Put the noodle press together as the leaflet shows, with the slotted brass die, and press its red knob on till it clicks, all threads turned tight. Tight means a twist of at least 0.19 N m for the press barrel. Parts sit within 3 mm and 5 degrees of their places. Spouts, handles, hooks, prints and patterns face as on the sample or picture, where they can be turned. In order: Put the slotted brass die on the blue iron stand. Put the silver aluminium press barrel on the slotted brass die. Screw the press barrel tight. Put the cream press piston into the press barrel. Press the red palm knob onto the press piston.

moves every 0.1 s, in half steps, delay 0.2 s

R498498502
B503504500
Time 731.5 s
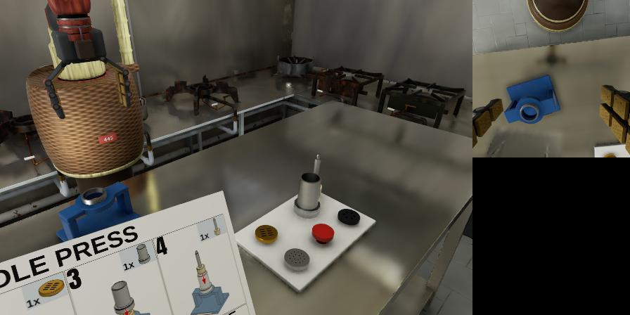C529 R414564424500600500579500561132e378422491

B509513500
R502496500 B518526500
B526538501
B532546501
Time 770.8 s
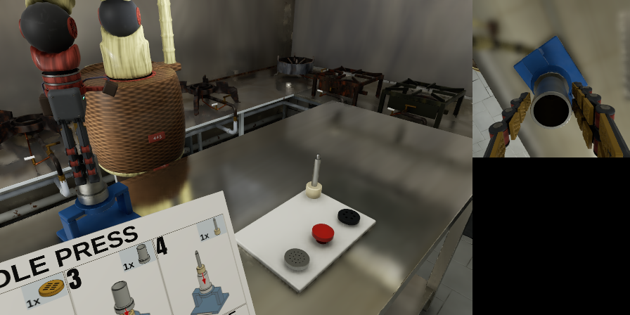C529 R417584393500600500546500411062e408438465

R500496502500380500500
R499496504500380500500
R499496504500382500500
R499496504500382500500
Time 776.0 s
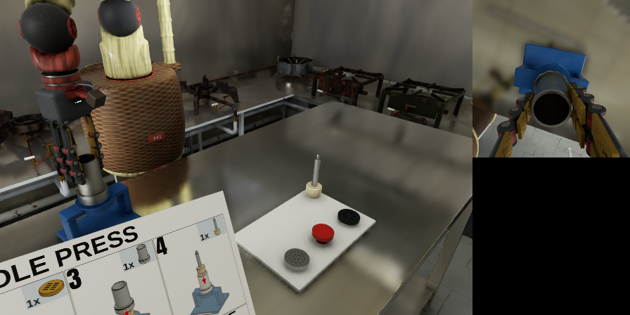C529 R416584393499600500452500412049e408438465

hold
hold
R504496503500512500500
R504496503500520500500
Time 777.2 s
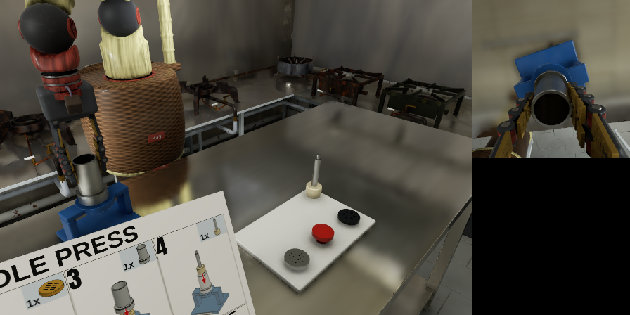C529 R416585393499600500419500441049e408439465

R504496503498516500500
R504496503498530500500
R504496503500528498500
R501496504500516498500
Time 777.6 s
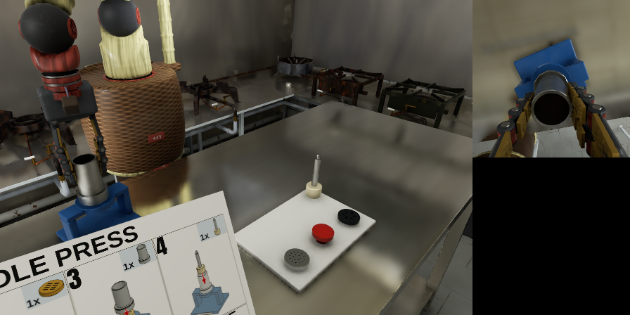C529 R416585393499600500415499447050e408439465

hold
hold
R501496504500504500515
hold
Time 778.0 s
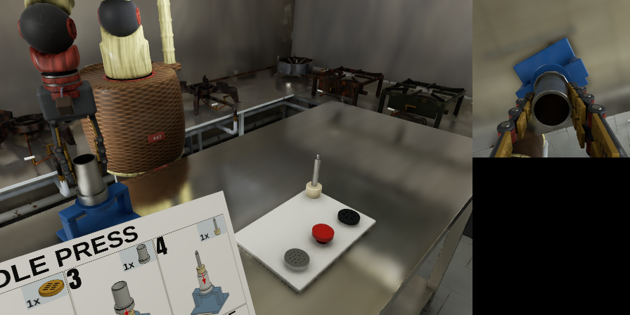C529 R416585393500600500411500454049e408438465

hold
hold
hold
hold
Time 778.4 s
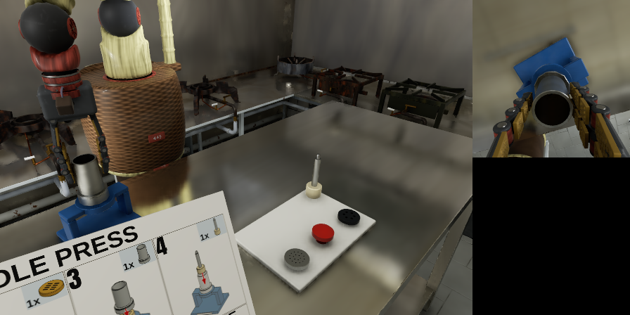C529 R417584393500600500411500455059e408438465

R499494504500498500500
R501478504500486500500
R501456504500472500500
R510426504500462500500
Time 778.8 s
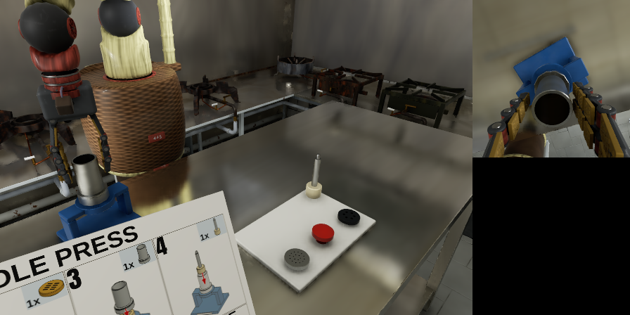C529 R416584393500600500411500454064e408438465

R521410508500462500500
R556428516500462500500
R589464524500462500500
R611498529500460500500
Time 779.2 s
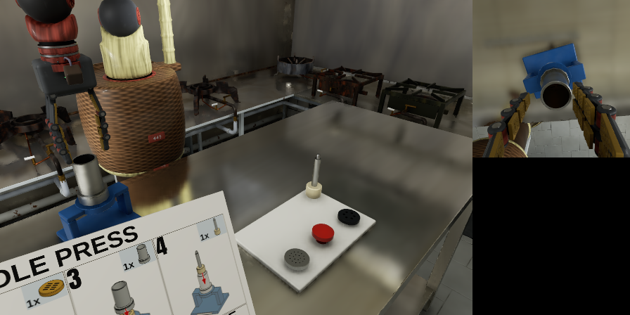C529 R419570394500600500425500434064e408433472

R615510526500460500476
R615514530502462498500
R613514530502462498500
R610514531500462498500
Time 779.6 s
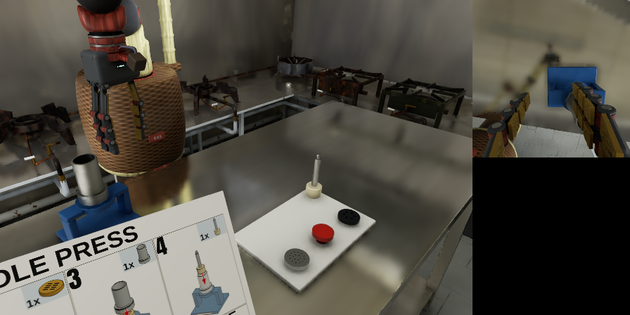C529 R441569399499600500446499416064e416431476

R611514529498462498500
R613516530500462498500
R615514530500462498500
R613516528500462498500
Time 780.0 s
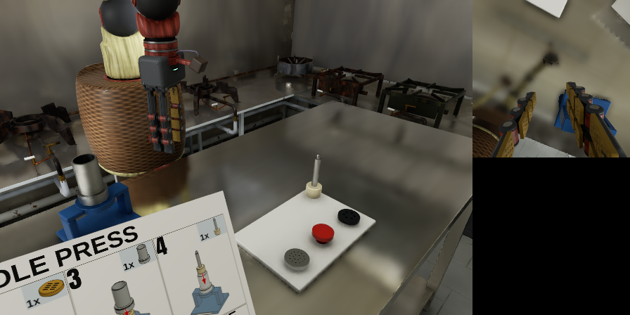C529 R464573405499600500470499404041e427434476

R613514528500462498500
R611516529500462498500
R611514527501462496500
R611514527501462496500
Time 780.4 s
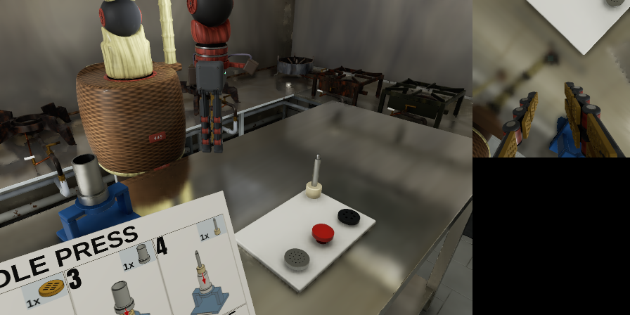C529 R488576410498600500497500400040e439438476

R611514527500462498500
R611516527500462498500
R611516527500462498500
R609514527500462498500
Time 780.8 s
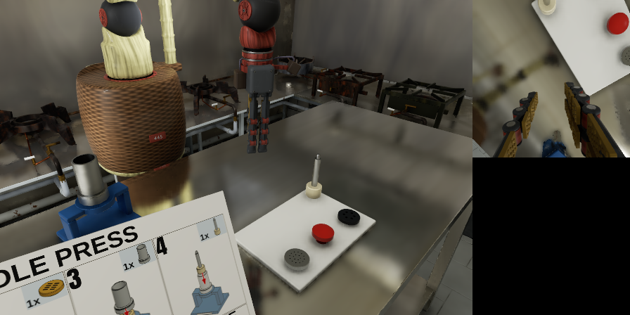C529 R511579416499600500524500403040e451444476

R607514527500462498500
R605512524500462498500
R599512523501462496500
R580508520501462496500
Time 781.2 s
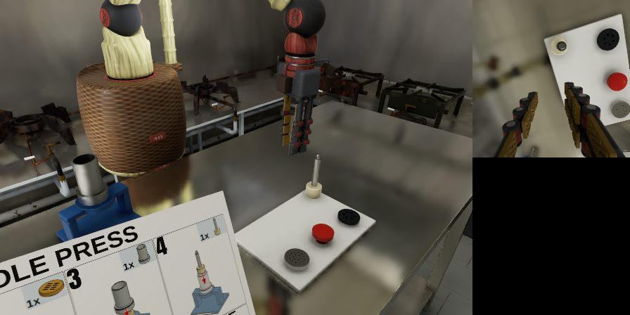C529 R534583422499600500549501413040e465453477

R554504514500464498500
R525500506500476498500
hold
hold
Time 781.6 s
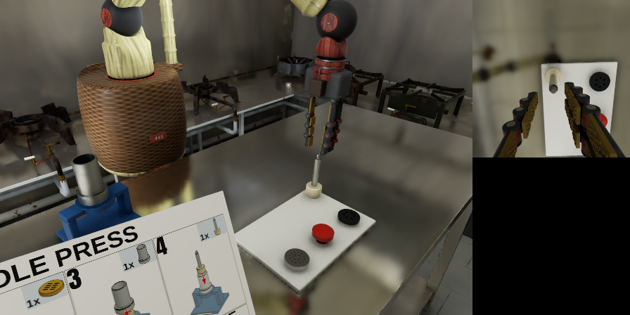C529 R549585425499600500570501428040e474461478

Re509504493
hold
hold
hold
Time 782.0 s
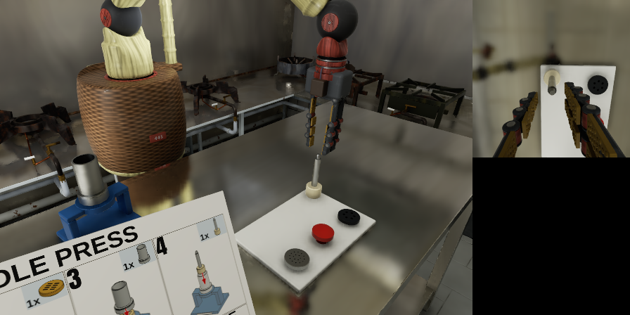C529 R549585425500600500571500430040e475461478

hold
hold
R494494499
R492494497
hold
